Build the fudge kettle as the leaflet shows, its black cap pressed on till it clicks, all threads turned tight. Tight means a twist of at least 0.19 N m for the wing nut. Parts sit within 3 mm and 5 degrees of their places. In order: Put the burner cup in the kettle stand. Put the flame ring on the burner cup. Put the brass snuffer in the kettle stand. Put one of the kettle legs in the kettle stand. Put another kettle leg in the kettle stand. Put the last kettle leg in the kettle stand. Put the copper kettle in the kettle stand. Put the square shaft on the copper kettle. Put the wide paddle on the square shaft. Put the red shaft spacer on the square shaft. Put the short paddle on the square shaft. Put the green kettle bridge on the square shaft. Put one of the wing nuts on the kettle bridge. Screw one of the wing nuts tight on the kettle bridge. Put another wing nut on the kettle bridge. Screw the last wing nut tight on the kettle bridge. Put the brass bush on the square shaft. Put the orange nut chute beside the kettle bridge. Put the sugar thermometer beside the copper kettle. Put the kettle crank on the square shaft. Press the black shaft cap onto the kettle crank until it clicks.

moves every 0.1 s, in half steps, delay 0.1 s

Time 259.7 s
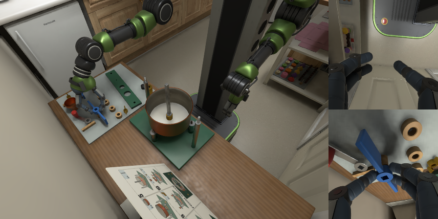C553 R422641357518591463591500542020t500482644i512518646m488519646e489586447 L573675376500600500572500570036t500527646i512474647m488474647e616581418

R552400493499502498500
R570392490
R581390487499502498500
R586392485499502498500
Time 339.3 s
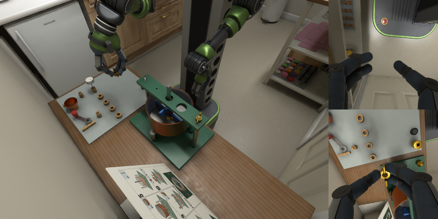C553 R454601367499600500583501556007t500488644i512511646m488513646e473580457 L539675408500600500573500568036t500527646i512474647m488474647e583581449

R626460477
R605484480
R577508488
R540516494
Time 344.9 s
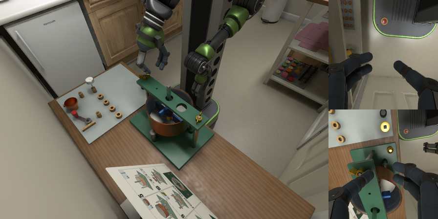C553 R487601369500600501577500563031t500476645i512524646m488524646e485580458 L540675408500600500573500568036t500527646i512474647m488474647e583581449

R484500461500492500500t500500501
R468500470500492500500
R456500486499492498500
R450500504497492500500t500498500
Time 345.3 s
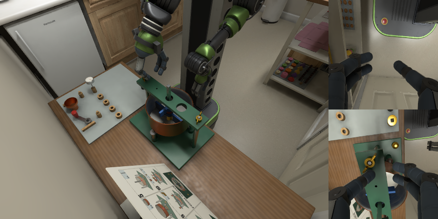C553 R484601362500600501574500567029t500478646i512524646m488524646e485577453 L540675408500600500573500568036t500527646i512474647m488474647e583581449

R456500523497492500500t500497500
R466498537498492501500
R484498546500492500500
R501500550500492500500
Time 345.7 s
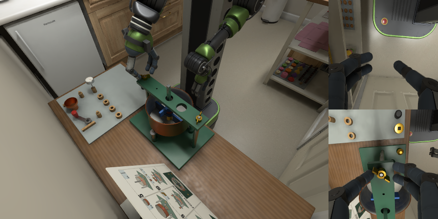C553 R477601365500600500571500570032t500475646i512524646m488523646e482579456 L539675408500600500573500568036t500527646i512474647m488474647e583581449

R518500545500492500500
R533500535500492500500
R543498518500492500500
R547498499500492500500t500502500
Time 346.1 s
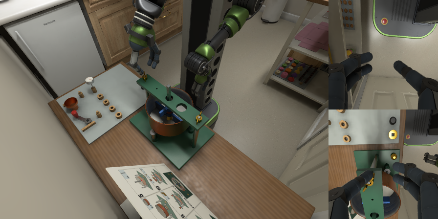C553 R480601372500600500567500574033t500473646i512524646m488524646e482583462 L539675408500600500573500568036t500527646i512474647m488474647e583581449

R539498481500492500500
R528498465500492500500
R510500460500492500500t500502499
R490500458500492500500
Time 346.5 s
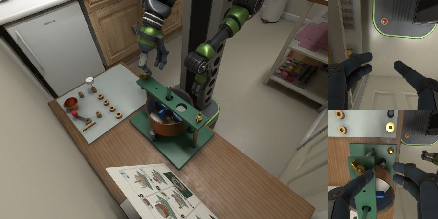C553 R486601368500600500564500577031t500476646i512524646m488524646e484581460 L540675408500600500573500568036t500527646i512474647m488474647e583581449

R472500466500492500500
R459500477500492500500t500498500
R454500496500492500500t500497501
R452500515500492500500
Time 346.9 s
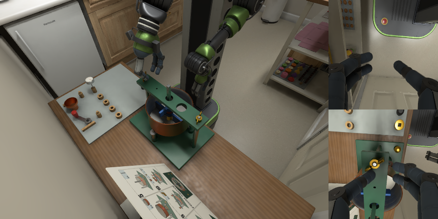C553 R482601363499600501560500580029t500478645i512524646m488523646e483579455 L540675408500600500573500568036t500527646i512474647m488474647e583581449

R461500531499492498500t500497501
R474498544499492498500t500498501
R494498548500492500500
R512498548500492500500
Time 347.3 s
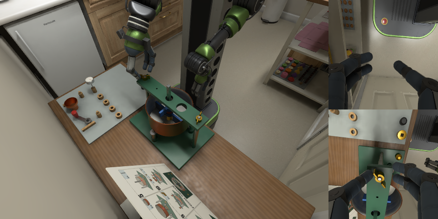C553 R476602367500600500556500583033t500474646i512524646m488524646e480581459 L539675408500600500573500568036t500527646i512474647m488474647e583581449

R529500539500492500500
R541500525500492500500t500502499
R545500506500492500500
R542498487500492500500t500503499
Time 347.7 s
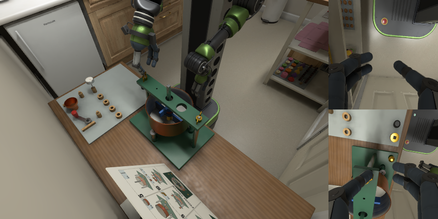C553 R481602373500600500552500585033t500474646i512524646m488524646e481584465 L539675408500600500573500568036t500527646i512474647m488474647e583581449

R533498471500492500500
R518498460500492500500
R498500459500492500500
R478500460500492500500
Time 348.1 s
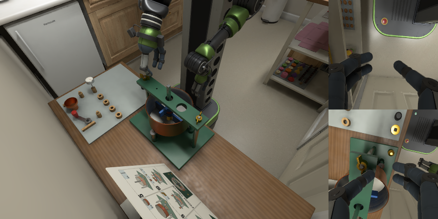C553 R486602368500600500548500588030t500477645i512524646m488523646e483582461 L540675408500600500573500568036t500527646i512474647m488474647e583581449

R463500474500492500500
R454500487499492498500t500498500
R459500499
R471500504t500497500
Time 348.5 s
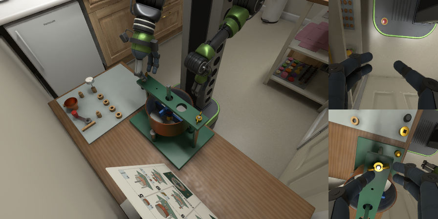C553 R480602363500600501544500590030t500477645i512524646m488523646e481580457 L540675408500600500573500568036t500527646i512474647m488474647e583581449

R488498505
Rt500499501
Rt500504500i500498500m500497500
Rt500509498i500494499m500494499
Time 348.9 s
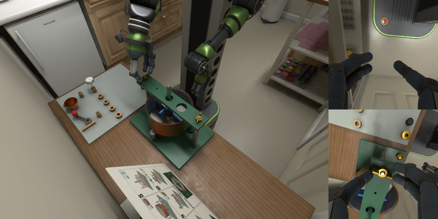C553 R478602363500600500543500590033t500474646i512524646m488524646e480581458 L540675408500600500573500568036t500527646i512474647m488474647e583581449

R498500507i500495499
R489500518500496500500t500506498
R481498530500494500500t500501500i500499500
R484498543500492500500t500495502i500504502m500504501
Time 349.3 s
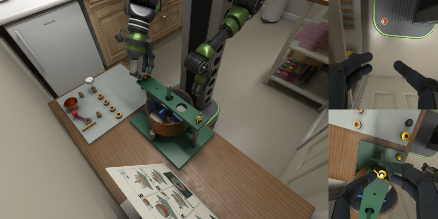C553 R477602364500600500542500591021t500481644i512519645m488519646e480581459 L540675408500600500573500568036t500527646i512474647m488474647e583581449

R495498549500492500500t500493502i500504501
R514500546500492500500t500494501
R529498539500492500500i500502500
R541500523500492500500
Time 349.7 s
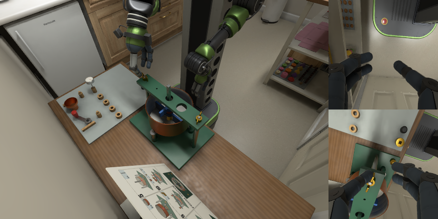C553 R476602372500600500538500592033t500473646i512523646m488523647e479584465 L539675408500600500573500568036t500527646i512474647m488474647e583581449

R546500504500492500500t500501500
R542500484500492500500t500502500
R533498468500492500500t500503500
R515500460
